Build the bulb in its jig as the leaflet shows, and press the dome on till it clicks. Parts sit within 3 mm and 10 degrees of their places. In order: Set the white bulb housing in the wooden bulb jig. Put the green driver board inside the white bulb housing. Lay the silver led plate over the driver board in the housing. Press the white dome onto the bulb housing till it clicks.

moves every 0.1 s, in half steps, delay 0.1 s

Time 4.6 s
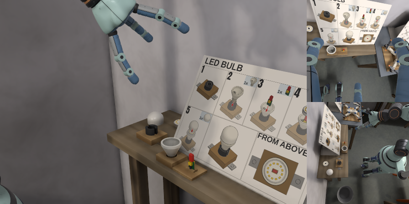C522 R504542422566573518517508402142t500418647i571541647m429541647e380470398

hold
R500506500
R500518500e500516500
R500532500e499532502
R498544499e500542500
R498550499e503540502
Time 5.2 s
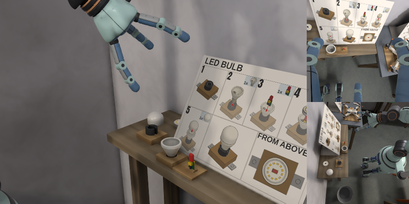C522 R504547422566573517517508402142t500418647i571541647m429541647e380474398

R502552501e504540501
R502540501e502538501
R500536500e499538502
R500538500e500538503
R502540501e500538503
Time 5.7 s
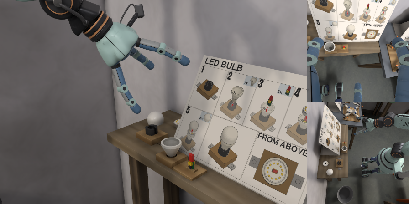C522 R504560422566573518517508402142t500418647i571541647m429541647e381484399

R502540501e500540503
R500540500e498542506
R498532499e494544505
R498516499e492534504
hold
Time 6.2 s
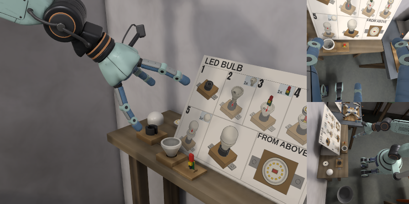C522 R504570422566573518517508402142t500418647i571541647m429541647e381495400

hold
hold
hold
hold
R501508523501494506500t500512500i490494500m510494500
R503514548500486510500
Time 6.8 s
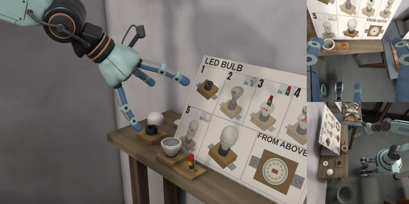C522 R504570422566573518517508402142t500418647i571541647m429541647e380497400

R507520571501480513500t500511500i491495500m509495500
R507522585502478518500t500507499i491495499m509495499
R505524594502476521500t500506500i491495500m509495500
R506526597503472519500t500505500i491495500m509495500
R507526598503472519500t500506500i490494500m510494500
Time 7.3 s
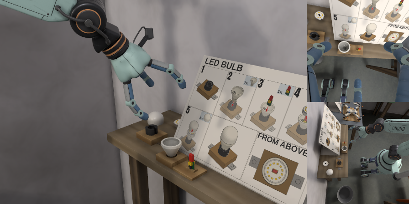C522 R505575441551581528532512406113t500434647i555532647m445532647e394495398

R507526598503472519500t500507500i490494500m510494500
R506524592503474519500t500508500i496498500m504498500
R504520581503478517500t500508500i496498500m504498500
R504516564504482512500t500508500
R504512544503486509500t500503500i489493499m511493499
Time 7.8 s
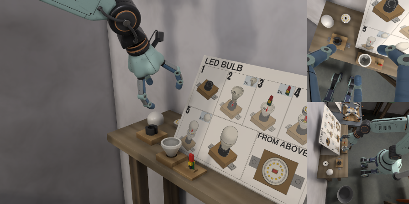C522 R506582466529588538550520416090t500445647i545526647m455526647e415495405

R500506524i499499500m501499500
Rt500506499i492496499m508496499
Rt500502500i504503500m496503500
hold
hold
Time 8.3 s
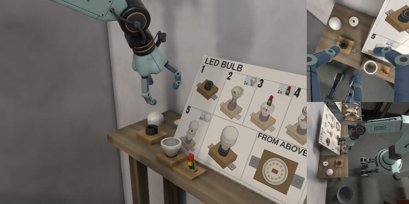C522 R506583472523588541554523419075t500452646i538522646m462522646e420497408

R505514489500492500500
R509528480500482500500
R513540470497476500500i501500500m499500500
R515546464497472500500
R516552460497468500500
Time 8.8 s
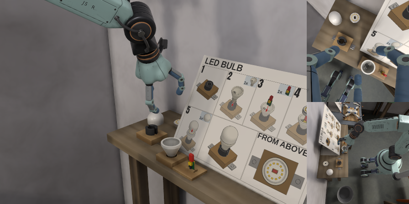C522 R507589468518589543563523426083t500450647i543525646m457525646e424497409

R516556455497466500500
R516556455497466500500
R517554458497468500500
R514550466497470500500
R511546474497472500500
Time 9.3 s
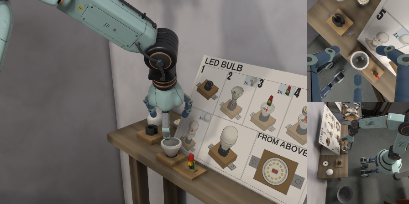C522 R511603457504590544582522448083t500450647i543525646m457525646e437502412

R506538487497478500500
R504530498498486499500
R500516503498492499500
hold
hold
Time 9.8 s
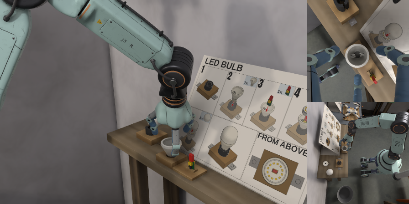C522 R513613454496591542590521463083t500450647i543525646m457525646e445506413

R500512507t500505500i496498500m504498500
R498526513
R497530515t500505500i496498500m504498500
R496526512t500505500i496498500m504498500
R500516507t500505500i496498500m504498500
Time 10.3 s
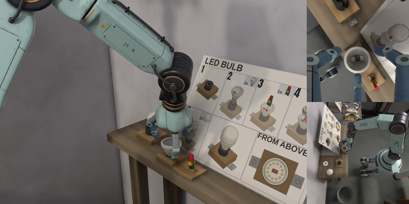C522 R512617456496591542590521463075t500455647i540523646m460523646e447507414

R500506503t500505500i496498500m504497500
Rt500506500i496497500m504497500
Rt500506500i496497500m504497500
Rt500506500i496497500m504498500
Rt500506500i496498500m504498500
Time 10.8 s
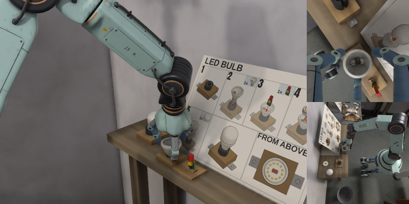C522 R512619457496591542591521463061t500463647i535520647m466520647e448508415

Rt500506500i496498500m504498500
Rt500506500i496498500m504498500
Rt500501500i496498500m501500500
Rt500505498i494497498m506497498
Rt500509496i489494496m512493496
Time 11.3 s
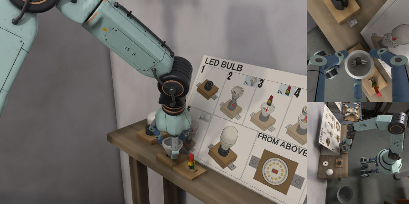C522 R512619457496591542591521463052t500469647i531518647m469518647e448508415

R500496500t500514495i484491494m517490494
R500478500500504500500t500512496i485491495
R499458502500510500500
R494450508500516500500
R492454519500524500500
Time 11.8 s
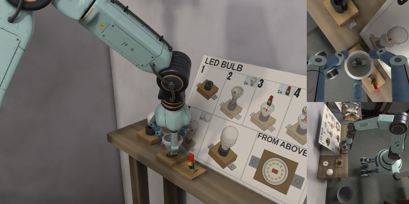C522 R512614457497591542589521460049t500471646i529517646m470517646e445506414

R485472531500530500500
R481488541500532500500
R481494545500536500500
R481494545500536500500
R480494547500536500500
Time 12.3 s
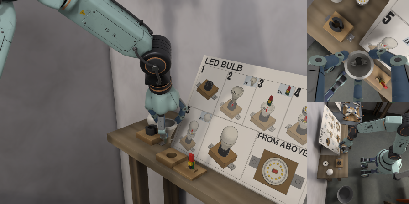C522 R509607466509591541575521437049t500471646i529517646m470517646e436502414

R481494545500536500500
R481494545500536500500
R481494545500538500500
R480494547502538501500
R481494548502536501500
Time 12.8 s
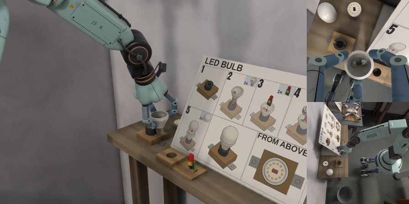C522 R504606478523591535549520415049t500471646i529517646m470517646e430500415

R481494548500536500500
R481496548500538500500
R483498542500536500500
R487502532500530500500
R492510519500524500500i485493495m515490494
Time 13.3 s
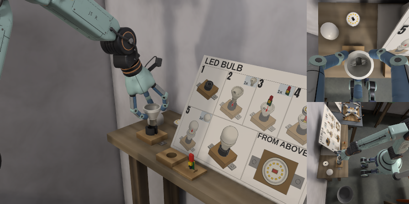C522 R499605490533591526519521404049t500471646i529517646m470517646e430501419

R496516509502518501500
R499510502502510501500
hold
hold
hold
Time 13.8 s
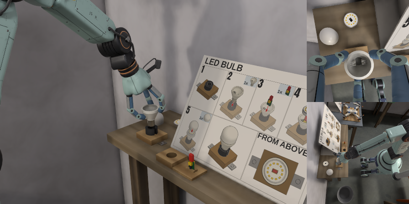C522 R498607493536591522505522403049t500471646i529517646m470517646e431502422

R499506504497500500500
R501512508494498501500
R501516508
R501518506496498502500i486491495
R499522502
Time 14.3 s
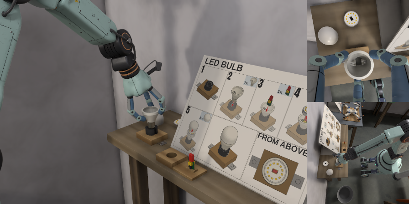C522 R498609494535591520506519402049t500471646i529517646m470517646e432503424

R500522500
R500522500
R500520500
R500512500
hold
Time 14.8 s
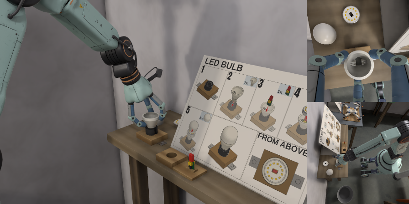C522 R498615495535592519506518402048t500470646i529516646m471517646e434505427

hold
Rt500509497i489494497m511494497
R500504500t500503499i496498499m504498499
R500502500t500499500i501501500m499501500
Rt500497500i502502500m497502500
R498500499t500495500i504503500m496502500
R497492498t500483500i512508500m487507501
R492474494t500486500i509506500m491505501
R486460492i506504500
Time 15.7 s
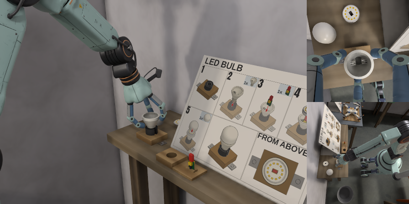C522 R498614494534592519506518402062t500463647i535520646m466520646e434505426

R482456490
R486462492
R492478494
hold
R500500500
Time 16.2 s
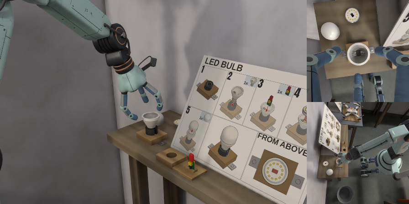C522 R494605492535592519506518402077t500453646i540523646m460523647e429501421

hold
R502500497t500506500i495497500m505497500
R512502479500494497500t500512500i490494500m511494500
R525504457498486496500t500512500i490494500
R537506436496478495500t500512500i490494500m511494500
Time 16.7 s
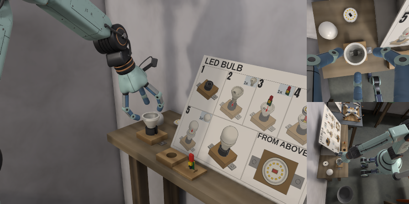C522 R496605489535592520510518402063t500461647i535520646m466519647e429501420

R547508423495474494500t500512500i490494500m511494500
R552508415493472495500t500510500i490494500m509495500
R553510413491472499500t500503499i496498499m505497498
R552510415487472505500t500503500i497498500m503498500
R552508419483472510500t500504499i496498499m505497499
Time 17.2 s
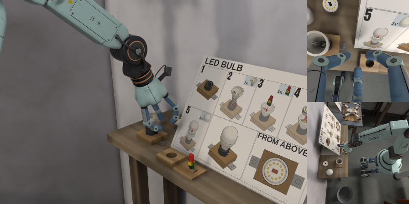C522 R508607470533592523531512406035t500474646i523513646m478513646e429500414

R551508423483472515500t500509498i491495497m509495497
R545506429480476518500t500501500i499499500m502499500
R541506434479478520500t500498501i501501501m497502501
R541508438479478520500m495503502
R531516456481480516500
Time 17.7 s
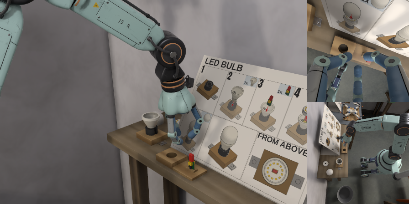C522 R521609447512599512554503416028t500477646i520511646m481511646e440504415

R519522472483482515500
R508524489486486512500
R504522498492490509500
R500514500495496504500
hold
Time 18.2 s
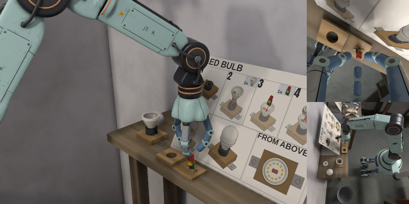C522 R524615442500600501564501423031t500477646i520512646m480512646e451510418

hold
hold
R502508501t500505500i497498500m504498500
R500518500
R500520500t500505500i497498500m504498500
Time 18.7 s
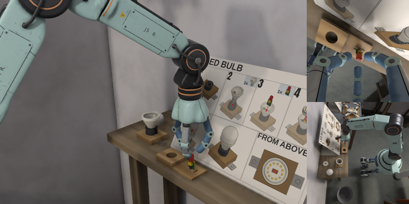C522 R524616442500600500564500423030t500477646i520512646m480512646e452511418

R500516500t500505500i497498500m504498500
R500510500t500505500i497498500m504498500
Rt500505500i497498500m504497500
Rt500505500i496498500m504497500
Rt500504500i496498500m504497500
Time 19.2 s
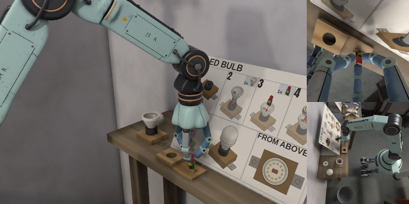C522 R524619442500600500564500423016t500486646i515509646m486508647e453512419

Ri496498500m504498500
Rt500505500i496498500m505498500
Ri496498500m505498500
Rt500501500i500499500m501499500
Rt500502498i495497497m505497497
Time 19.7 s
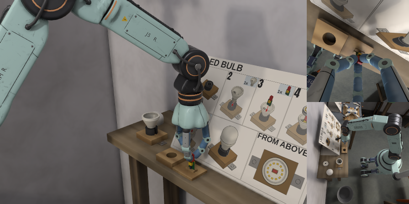C522 R524619442500600500564500423005t500491647i511507647m491506648e453512419

Rt500506496i491495494m509494494
Rt500508495i488494493m512494492
R500496500i489495494
R500480500
R499460502m510495494
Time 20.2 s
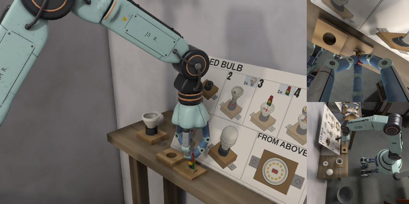C522 R524618442500600500564500423003t500492646i510506646m492504646e453512419

R494446513
R486442527
R473452552
R462462576
R455470586
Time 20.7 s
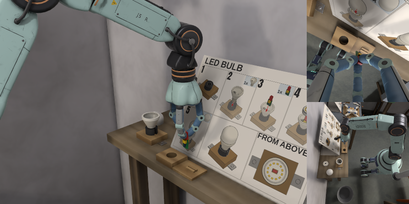C522 R520605450500600500564500423003t500492645i510506646m492505646e447508418

R454474587
R453476589
R454480590
R454486590
R454490590
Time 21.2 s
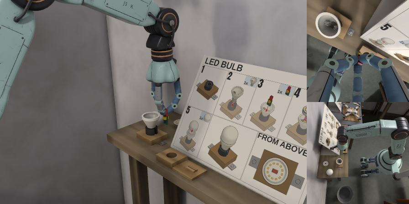C522 R508598475501600500564499423003t500492645i510506646m492504646e442507424

R456492584
R461494573
R472508551
R484518530
R494514513
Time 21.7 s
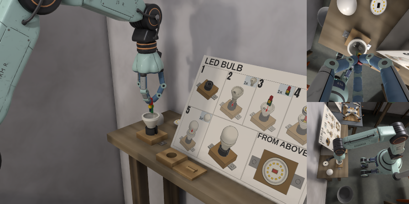C522 R498598493501600500564500423003t500492645i510506646m492505646e441510432

hold
hold
R500500500
R500502500
R500516500498500499500
R501528498497500498500
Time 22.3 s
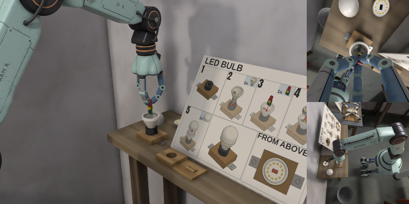C522 R497600494500600500564500423003t500492645i510506646m492505646e441511433

R500530500497500498500
R500524500
R500522500
R500522500
R500520500
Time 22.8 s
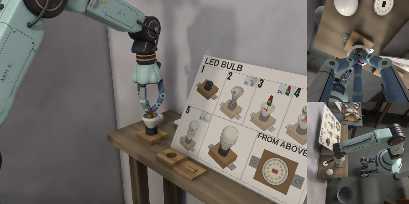C522 R497607494502600498564498423003t500492645i510506646m492505646e443512435

R500518500
R500512500t500506497m511496494
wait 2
R500502500t500503498i494498497m506498497
R500500500t500500499i499500500m500499500
Rt500498500i502501500m498501500
R500498500t500496500i504502500m497502500
R498494499t500488501i509506500m491506500
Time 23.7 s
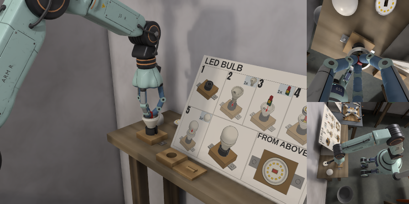C522 R497610494502600499564498423005t500491645i511506646m490505647e443513435

R500488500t500476501i520512500m479513500
R500478500501494496500t500469501i528516501m472516500
R502470501503486492500t500467500i529516500m471517500
R508474506504480491500i519511500
R518488513502476490500
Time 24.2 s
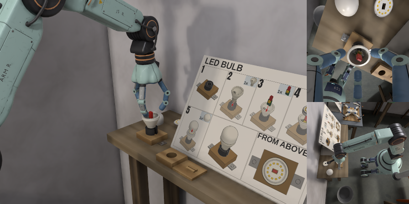C522 R497606494505600500568497426068t500458647i537521647m464520647e441511433

R525500520504472488500
R530506523506468485500m498501500
R533508523506468485500
R533510523506468485500
R533514523506468485500
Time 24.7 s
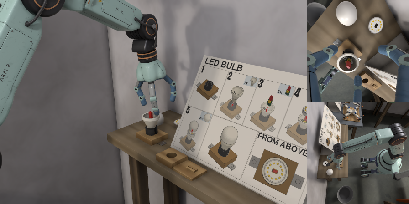C522 R504605499515599506584490447091t500447646i547527647m454527647e442512434

R533516523506468485500
R533520523506468485500
R533522523508468486500
R531524522508470486500
R531526522506470485500
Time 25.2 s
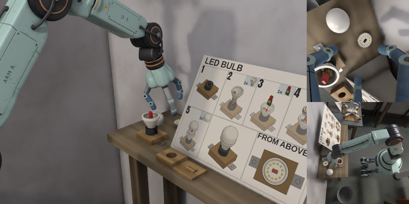C522 R513609506524596516594481471091t500446646i547527647m453527647e445514436

R530524521506470485500
R525524517506474487500
R515522510505480489500
R507518505503486492500
R502510501501492496500
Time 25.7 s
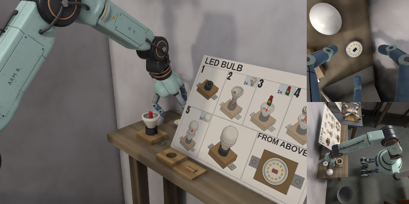C522 R521616511531591529595469496091t500446646i547527647m453527647e448518438

hold
hold
hold
R502508504495500507500t500505500i496497500m504498500
R504516505488500514500
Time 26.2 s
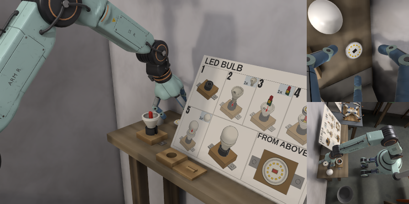C522 R521617512531590530594467499091t500446646i547527647m453527647e449518438

R507520507483500517500t500505500i496497500m504498500
R506522509482500519500t500505500i495498500m504497500
R508524510481500521500t500505500i495498500m504497500
R508524510481500521500t500505500i495498500m504497500
R506524509479500520500t500505500i496497500m504498500
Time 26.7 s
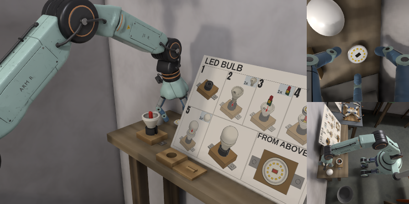C522 R522624513514598514599485503076t500455646i540523647m459523647e456528446

R506522509480500518500t500505500i496497500m505498500
R504518508484500516500t500505500i496497500m505498500
R504514505489500512500t500505500i496498500m504498500
R502508501t500505500i496498500m504497500
R500504500499500502500t500505500i496498500m504497500
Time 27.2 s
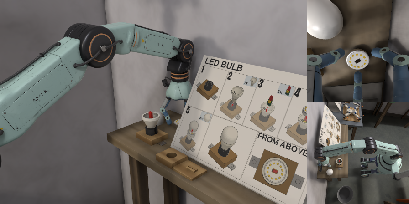C522 R523628515501600500600499504063t500462646i535520647m465521647e463546454

R500500500t500505500i496498500m504497500
Rt500505500i496498500m505498500
Rt500505500i496498500m505498500
Rt500505500i496497500m505498500
Rt500505500i496497500m504497500
